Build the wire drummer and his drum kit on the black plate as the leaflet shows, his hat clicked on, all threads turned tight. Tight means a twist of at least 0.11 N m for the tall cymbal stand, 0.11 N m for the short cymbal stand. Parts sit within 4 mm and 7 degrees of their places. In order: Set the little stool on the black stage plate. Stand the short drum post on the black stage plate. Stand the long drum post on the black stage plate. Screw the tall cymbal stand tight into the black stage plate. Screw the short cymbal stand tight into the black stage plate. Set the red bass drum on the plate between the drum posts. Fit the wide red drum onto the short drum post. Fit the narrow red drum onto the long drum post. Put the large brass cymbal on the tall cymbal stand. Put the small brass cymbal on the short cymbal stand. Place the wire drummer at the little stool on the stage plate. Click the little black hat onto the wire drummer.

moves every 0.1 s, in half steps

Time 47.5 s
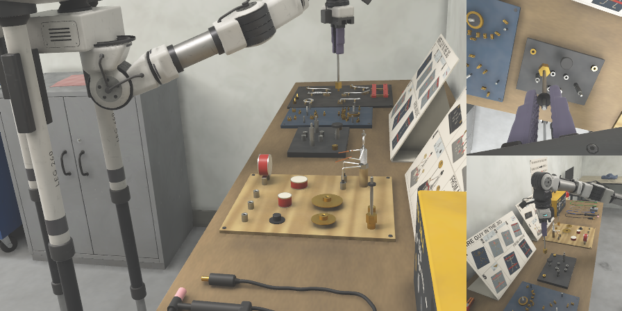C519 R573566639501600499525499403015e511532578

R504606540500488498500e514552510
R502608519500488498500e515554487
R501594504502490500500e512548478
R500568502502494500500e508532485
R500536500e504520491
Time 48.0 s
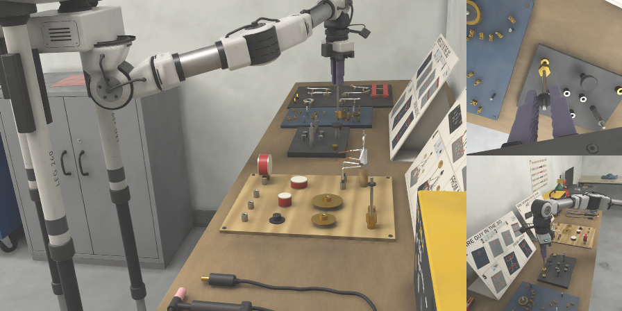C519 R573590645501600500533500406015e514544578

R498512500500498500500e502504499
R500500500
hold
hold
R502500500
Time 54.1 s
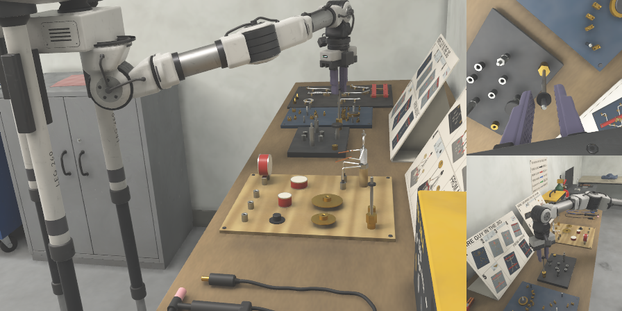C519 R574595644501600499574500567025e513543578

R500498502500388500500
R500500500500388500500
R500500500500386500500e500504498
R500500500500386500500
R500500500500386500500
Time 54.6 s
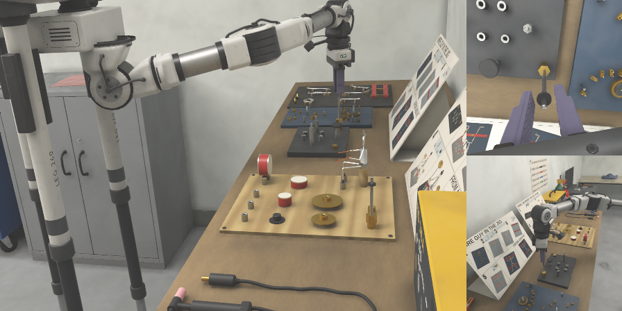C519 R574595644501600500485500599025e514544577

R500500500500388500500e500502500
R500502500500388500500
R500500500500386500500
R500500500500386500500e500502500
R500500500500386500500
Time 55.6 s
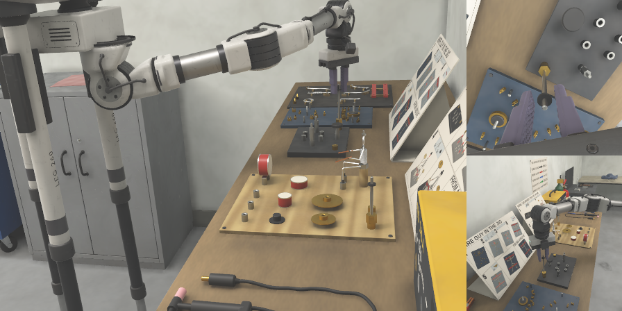C519 R574595644501600501414501448025e514547577

R500500500500386498500
R500500500500388498500
R500500500500388500500e500500502
R500500500500386500500
R500500500500410500500
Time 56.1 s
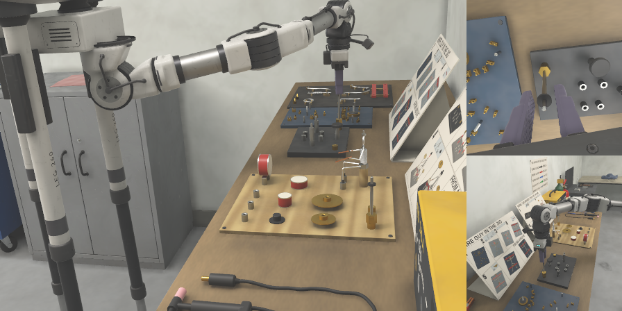C519 R574595644501600501495501400025e514546577

R500500500500452500500
hold
hold
R500500500500500500475
hold
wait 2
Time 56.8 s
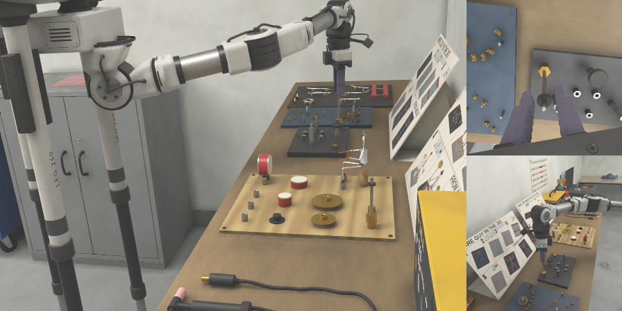C519 R574595644500600500507500400020e514547578

hold
hold
hold
hold
R500500500500524500500
R500500500500566500500e500498498
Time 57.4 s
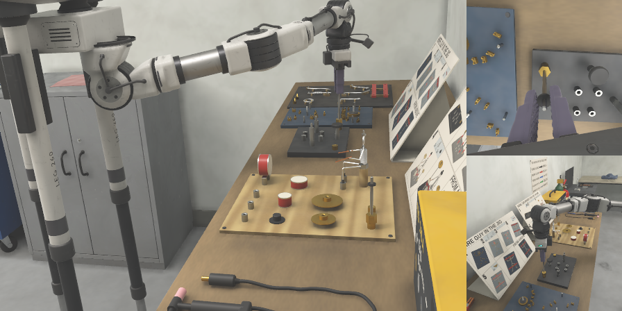C519 R574595644501600501496501400015e514547578

R500500500500600500500
R500500500500612500500e499490498
R500500500500612500500
R500500500500614500500
R500500500500614500500
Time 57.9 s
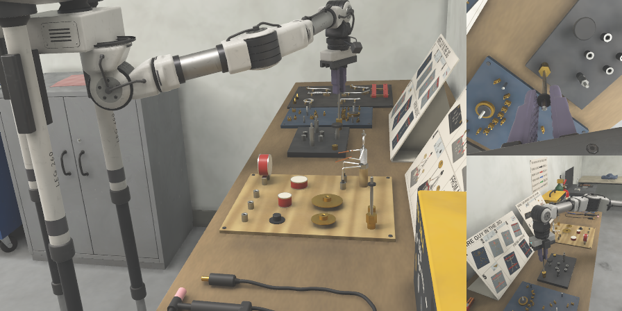C519 R574595644501600501416501446015e514546577

R500500500500614500500e501494502
R502500500500614500500
R502500500500614500500
R502500500500614500500e499494504
R502500500500614500500
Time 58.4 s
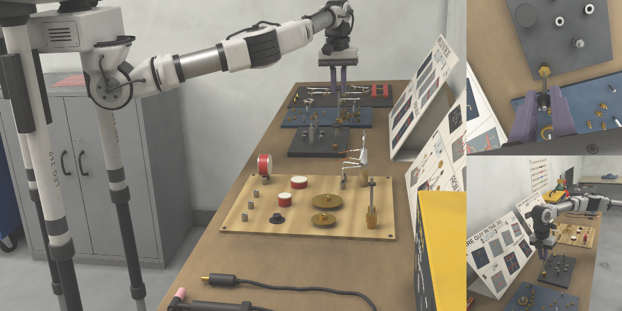C519 R574595644501600500409501541015e514545577

R502500500500614500500
R502500500500614500500e498498500
R502500500500614500500
R502500500500614500500e498492501
R502500500500614498500
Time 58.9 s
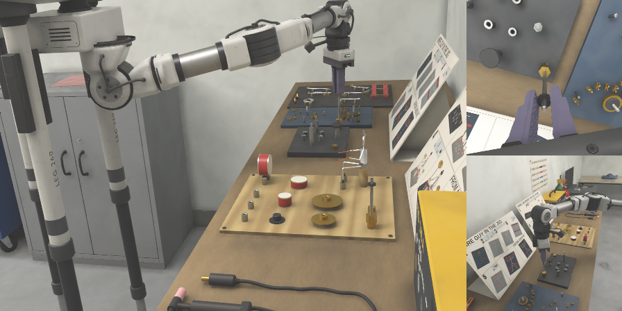C519 R574595644501600499484501599015e514545578

R502500500500614498500
R502500500500612500500e498494501
R502500500500614500500
R502500500500614500500
R502500499500614500500e500492502
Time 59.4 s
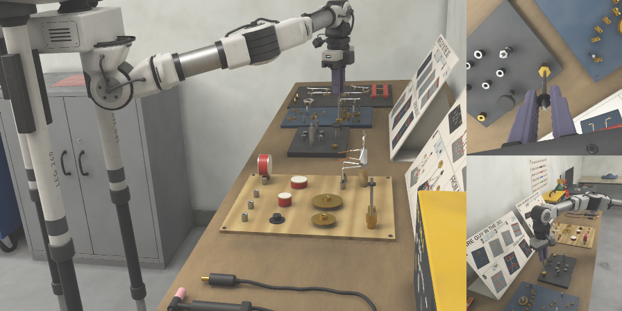C519 R574595645501600499573500568015e513544578

R502500499500614498500
R502500499500614498500
R502500499500614500500e500494502
R502500499500614500500
R500500498500590500500
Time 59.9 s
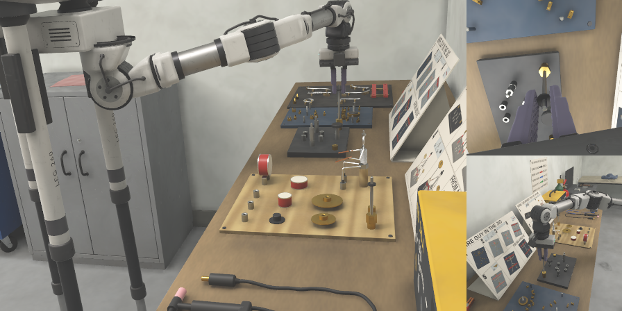C519 R574595645501600500597499477015e513542578

R500500498500548500500
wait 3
R500500500500500500510
R500500500500500500509
hold
hold
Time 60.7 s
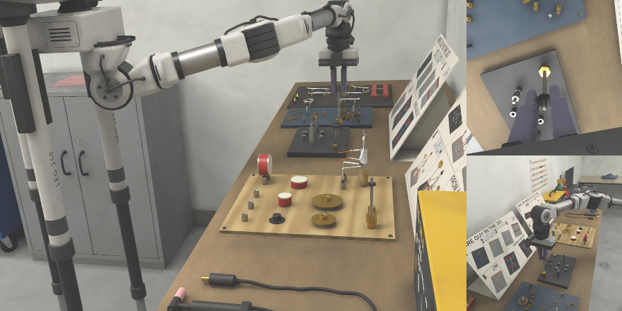C519 R574595645501600500594499465015e513542578

hold
R500500500
R500500500500476500500
R500500500500434500500e500502500
R500500500498400500500
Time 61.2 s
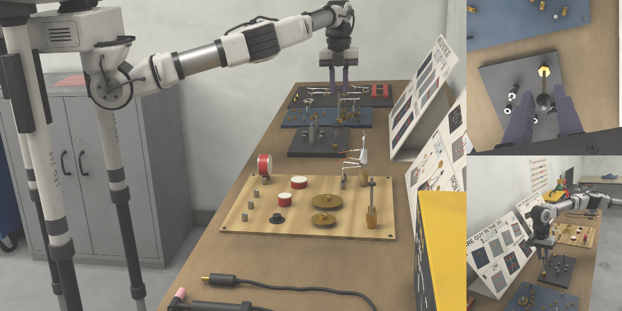C519 R574595644501600500599499484024e513542578

R500500500498388500500e499498504
R500502500500386500500
R500500500500386500500
R500500500500386500500e500506498
R500500500500386500500
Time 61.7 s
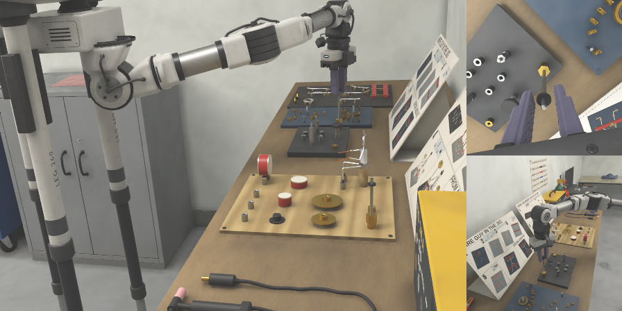C519 R574595644501600499568500573024e513543578

R500500500500386500500
R500500500500386500500e500502498
R500500500500386500500
R500500500500386500500
R500502500500386500500e502504500
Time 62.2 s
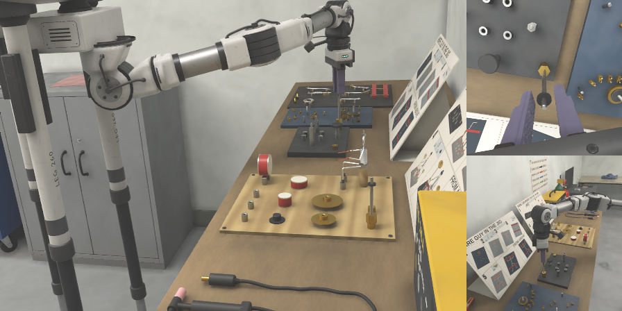C519 R574595644501600500476500597024e514545577

R500502500500386500500
R500500500500388500500
R500500500500388500500e500502500
R500500500500386500500
R500498500500386498500
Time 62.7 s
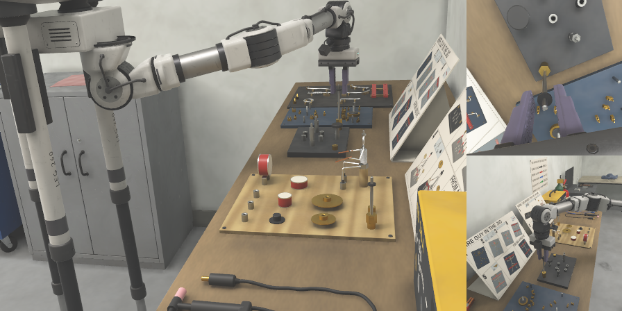C519 R574595644501600500406501534024e514545577

R500500500500386500500e500504500
R502500499498386500500
R500500500498386500500
R500500502500386500500e498502500
R500500500502386500500
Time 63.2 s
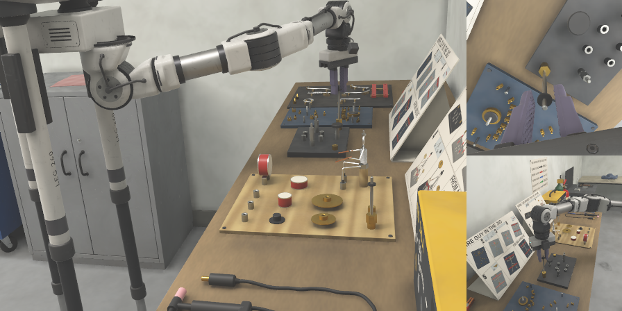C519 R574595645501600500420501440024e514547577

R500500500500386500500
R498500500500386500500e500498500
R500500500500386500500
R500500498500410498500
R500502500500452500500
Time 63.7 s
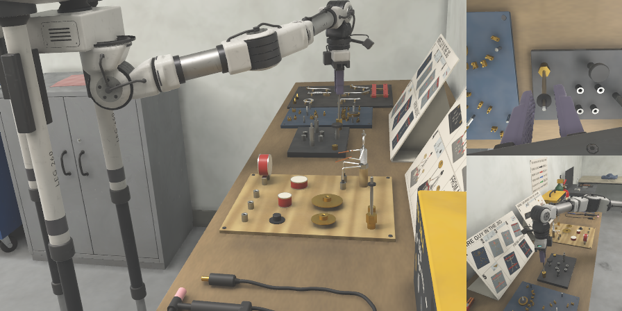C519 R574595644501600500501500400024e514547578

R500500500500486500500
hold
R500500500500502500476
hold
R500500500500500500500
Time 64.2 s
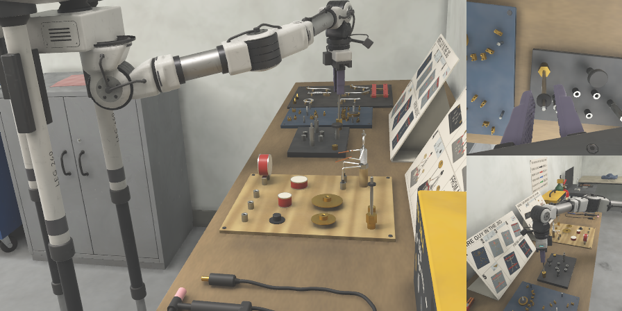C519 R574595644501600500507500400020e514547578

hold
R500500500
hold
R500500500500524500500
R500500500500566500500e500494500
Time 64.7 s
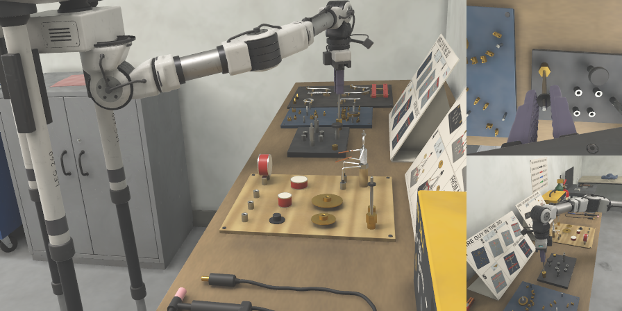C519 R574595644501600500497500400015e514547578

R500500500500598500500
R500500500500612500500
R500500500500614500500e500498498
R500500500500614500500
R500500500500612500500e500494500
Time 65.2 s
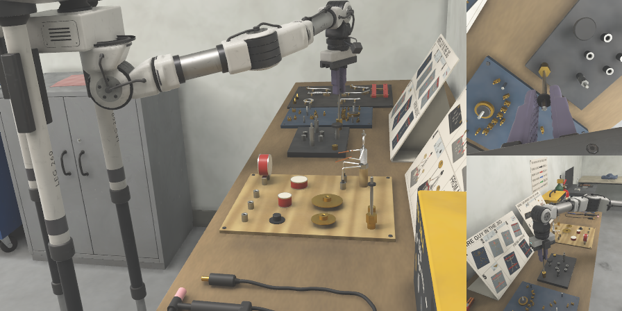C519 R574595644501600500416501446015e514547577

R500500500500614500500
R500500500500614500500e500494500
R502500500500614500500
R502500500500614500500e499492504
R502500500500614500500
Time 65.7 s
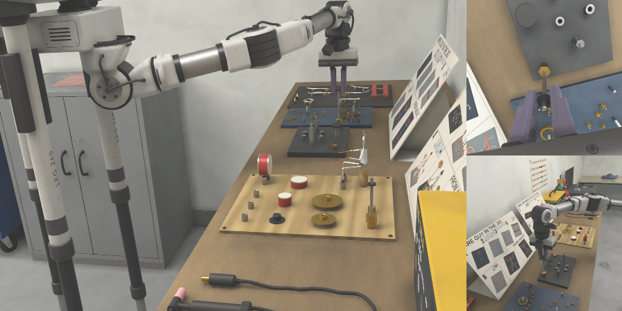C519 R574595644501600500408501540015e514546577

R502500500500614500500
R502500500500614500500e500496502
R502500500500614500500
R502500500500614500500
R502500500500614500500e499494504
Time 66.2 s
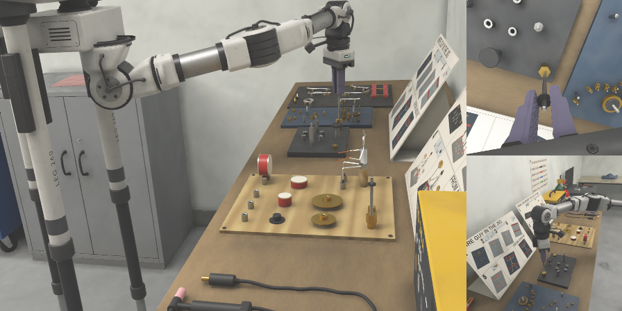C519 R574595644501600500483501599015e514545577

R502500500500614498500
R502500500500614498500
R502500500500612500500e499492504
R502500500500612500500
R502500500500614500500
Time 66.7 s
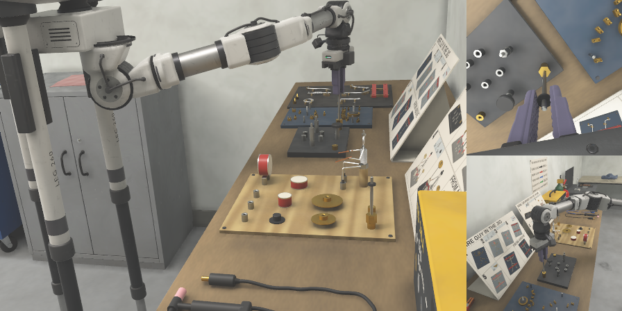C519 R574595644501600499572500569015e513543578

R502500500500614500500e500498502
R502500499500614500500
R502500499500614500500e498490500
R502500500500614500500
R500500500500590500500
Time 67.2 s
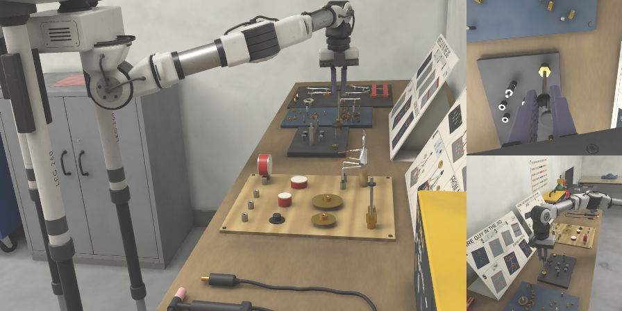C519 R574595645500600500598500478015e513542578

R500500500500548500500
hold
hold
hold
R500500500498500500510
R500500500498500500509
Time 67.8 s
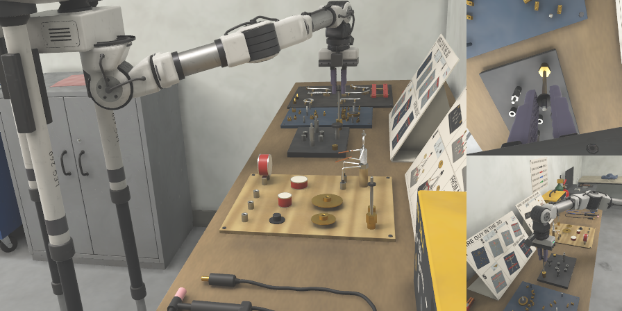C519 R574595645501600500594499467015e513542578

hold
hold
hold
hold
R500500500500476500500
R500500498500434500500e500500498
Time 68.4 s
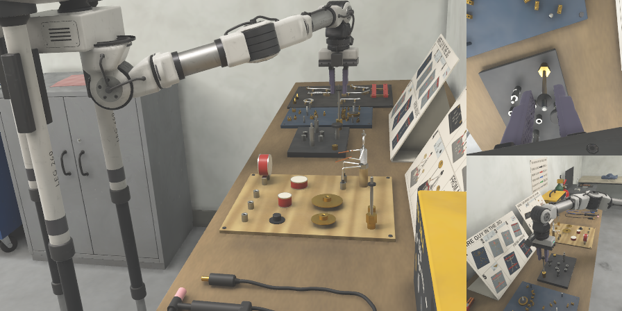C519 R574595645501600499596499472024e513542578

R500502498500402500500
R500500500500390500500
R500502502500386500500e500504500
R500500500500386500500
R500500500500386500500
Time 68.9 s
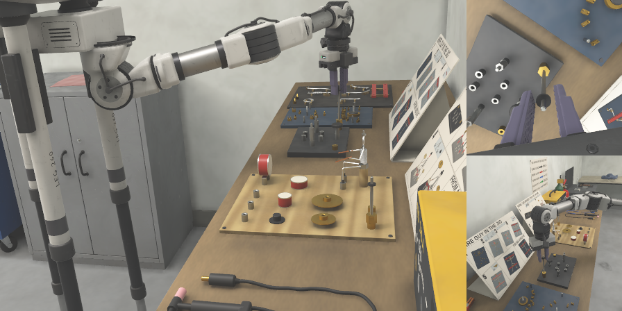C519 R574595644501600499581499559024e513543578

R500500500500386500500e500502498
R500500500500386500500
R500498500500388500500
R500500500500388500500e502504500
R502502500500386500500
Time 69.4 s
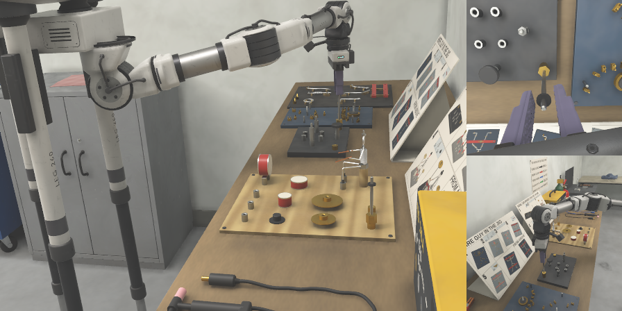C519 R574595645502600500496500600024e514545577

R500500498500386500500
R500500500500386500500e502504500
R500500500500388500500
R500500500500386500500
R500502500498386500500e500500502
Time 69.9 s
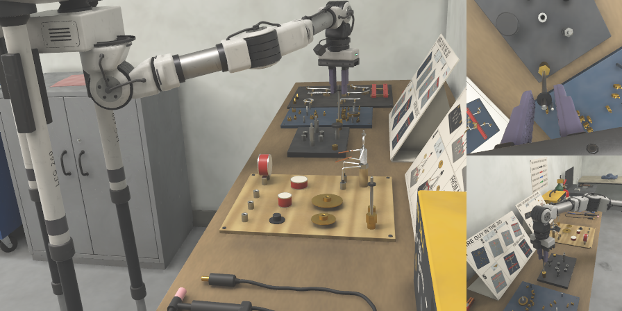C519 R574595645501600501414501552024e514546577

R500500500498386500500
R500498500500388500500
R500500500500388500500e500506498
R500502500500386500500
R500500500500386500500e500496502
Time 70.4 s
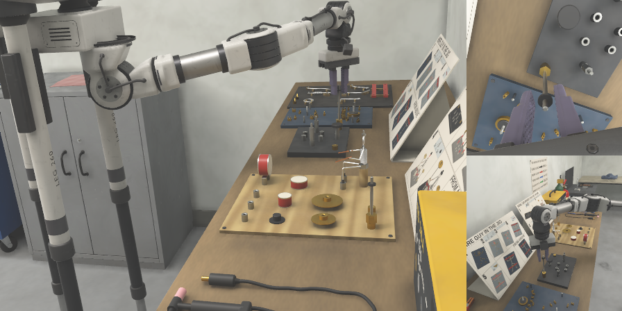C519 R574595644501600500410501457024e514547577

R500500500500386500500
R500498500500386498500
R500500500500386500500
R500500500500388500500e500500500
R500502500500410500500
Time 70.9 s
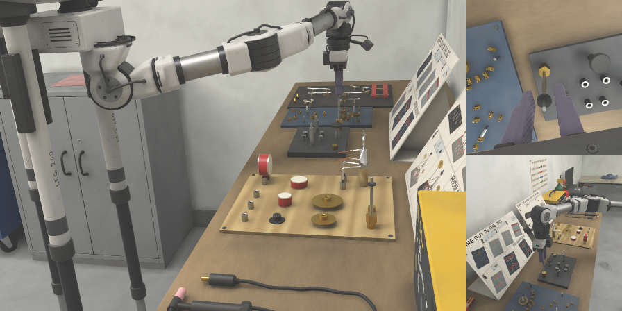C519 R574595644501600500486500401024e514547578

R500500500500452500500
hold
R500500500
R500500500500500500476
hold
R500500500
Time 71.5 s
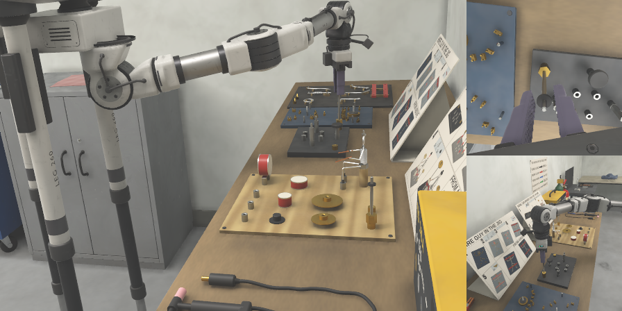C519 R574595644501600500507500400017e514547578

hold
hold
hold
R500500500500524500500
R500500500500566500500
R500500500500598500500e499496498
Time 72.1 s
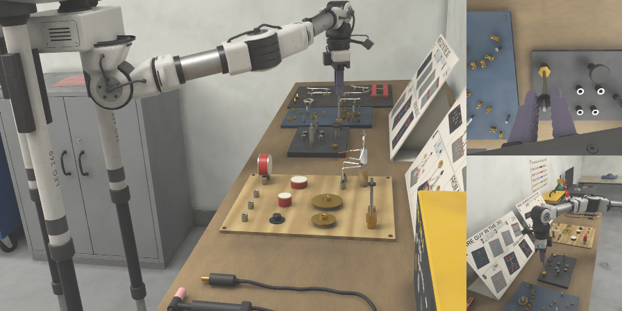C519 R574595644501600500488500401015e514548578

R500500500500612500500
R500500500500614500500
R500500500500614500500e500492500
R500500500500614500500
R500500502500614500500
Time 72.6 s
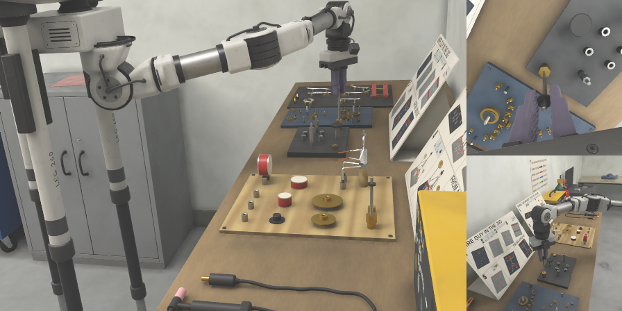C519 R574595644501600500411501455015e514546577

R500500502500614500500e500500500
R501500502500612500500
R501500502500612500500e498494501
R501500502500614500500
R502500500500614500500e498490501
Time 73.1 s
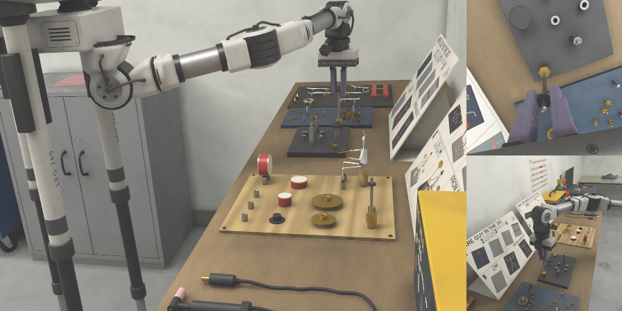C519 R574595644501600500413501549015e514546577

R502500500500614498500
R502502500500614498500
R502500500500614498500e500498500
R502500500500614500500
R502502500500614500500e498492501
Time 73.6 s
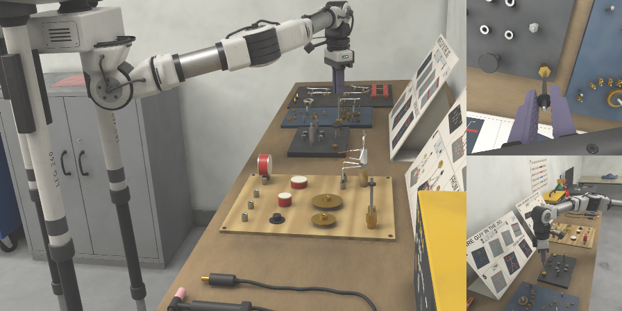C519 R574595644501600499493501600015e514545578

R502500500500614500500
R502502500500614498500
R502502500500614498500e500494500
R502502500500614500500
R502502500500614500500
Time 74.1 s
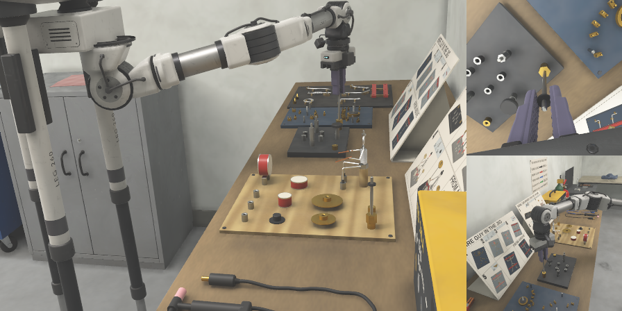C519 R574596645501600499579500561015e513543578

R502502499500612500500e500498500
R502502499500612500500
R502502499500614500500e498490500
R500500500500592500500
R500500500500548500500
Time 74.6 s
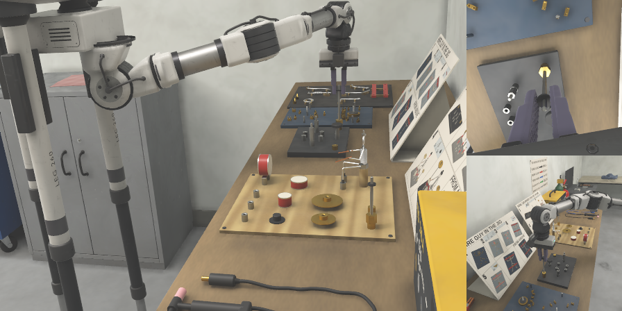C519 R574596645500600500596500472015e513542578

R500500500500514500500
hold
hold
R500500498500500500510
hold
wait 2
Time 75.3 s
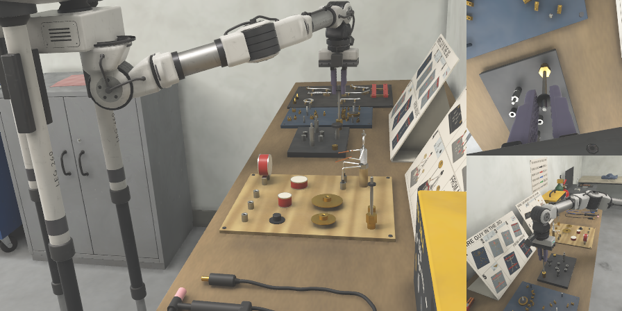C519 R574596644500600500594500466018e513542578

hold
hold
R500500502500492500500
R500500502500456500500
R500500502500416500500
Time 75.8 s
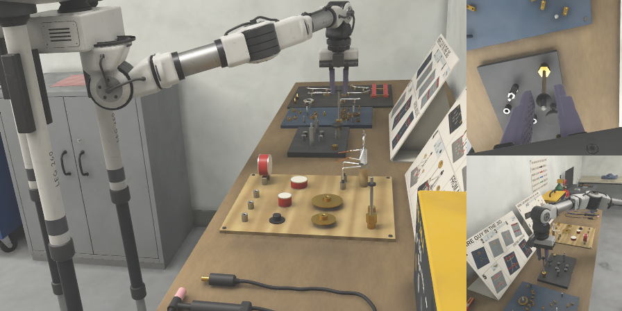C519 R574596644500600500599500485025e513542578

R500502500500392500500e500504500
R500502500500386498500
R500500500500386498500
R500500500500386500500e500504500
R500500498498388500500
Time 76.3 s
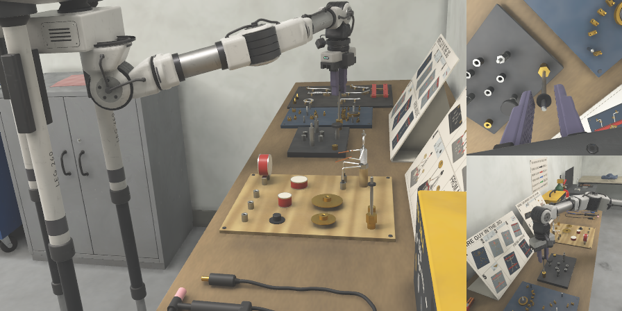C519 R574596644501600500568499574025e514544577

R500500500498386500500
R500500500500386500500e500504498
R502500500500386500500
R500500500500388500500
R500500500500386500500e500504498
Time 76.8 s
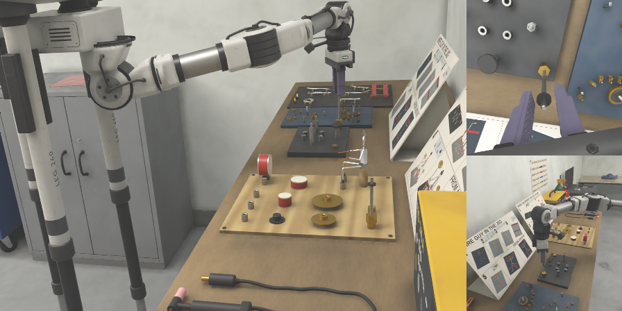C519 R574596645502600500476500597025e514545577

R500500500500386500500
R500500500500386500500e500498500
R498502500500388500500
R500500500500388500500
R500500500500386500500e500504500
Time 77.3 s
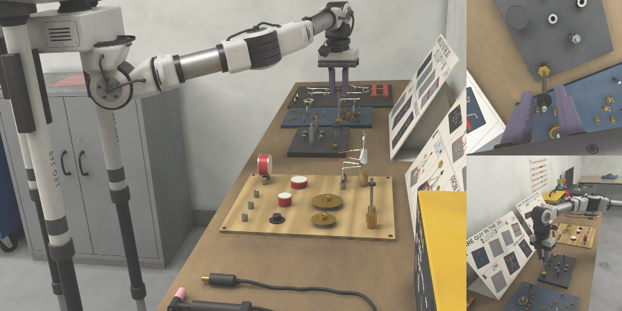C519 R574596644501600501406501534025e514546577

R502500500500386500500
R500500500500386498500
R500500500500386498500e502500500
R500500500500386500500
R500498500498388500500
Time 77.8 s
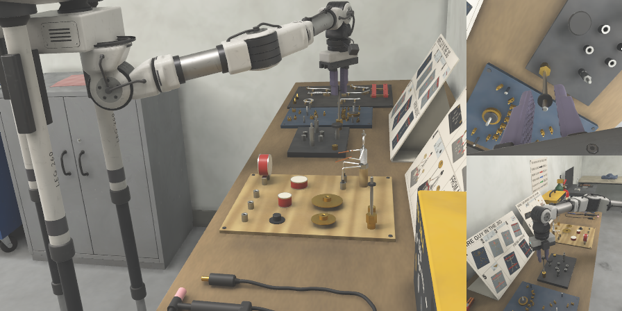C519 R574596644501600501420501440025e514547577

R500500500500388500500e500504500
R500500500500386500500
R500502498500386500500e500498500
R500502502500394500500
R500500500500430500500
